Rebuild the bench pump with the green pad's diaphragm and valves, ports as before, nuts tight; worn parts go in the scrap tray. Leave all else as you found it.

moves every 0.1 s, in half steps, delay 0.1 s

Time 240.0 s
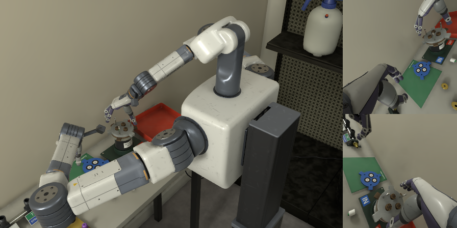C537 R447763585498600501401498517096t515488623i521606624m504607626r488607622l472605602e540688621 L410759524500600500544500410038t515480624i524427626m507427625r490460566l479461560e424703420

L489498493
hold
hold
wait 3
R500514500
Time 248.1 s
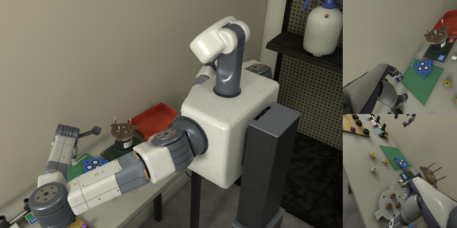C537 R483790556498600501401498517072t516487622i515605624m506544581r490540573l479537574e547713620 L408758523500600500543500410038t515480624i524427626m507427625r490460566l479461560e425701418

Rm501499495l500501493
Rr500500499l500501497
Rl500501497
Rm500500499l501500498
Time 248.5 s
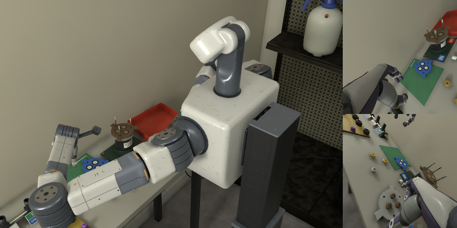C537 R483790556498600501401498517072t516487623i515605624m507543574r490540567l478539560e547713620 L408758523500600500543500410038t515480624i524427626m507427625r490460566l479461560e425701418

Lt500506501i499493501m499507497
Lt500517502i496481502m498521482
Lt500526500i495473499m499528462
Lt501526498i494476497m501519461
Li495486497m501507471
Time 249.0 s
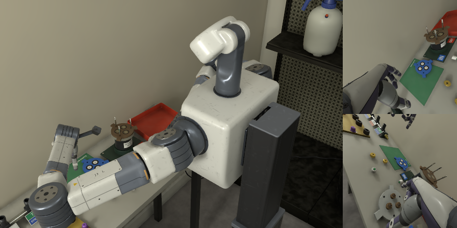C537 R483790556498600501401498517072t516487623i515605624m506543574r490540567l479539560e547713620 L408758523500600500543500410057t515500626i520404626m505454596r490460566l479461560e425701418

Lt500508498
Lm500501493
hold
hold
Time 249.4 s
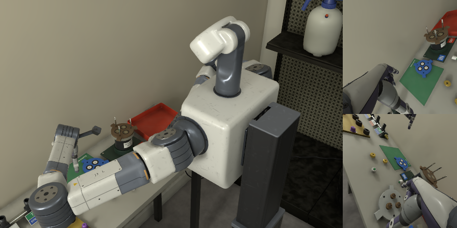C537 R483790556498600501401498517072t516487623i515605624m506543574r490540567l479539560e547713620 L408758523500600500543500410071t515512623i516396624m506456575r490460566l479461560e425701418

hold
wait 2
R495492510496506501500t499511502i500495502 L506500516500508500500t500495501i499505501
R491484521491516502500t499519502i500489502 L514498535500516503500t500488501i499512501
R489476533487524503500i500489501 L524494556497524505500t500486501i500512500
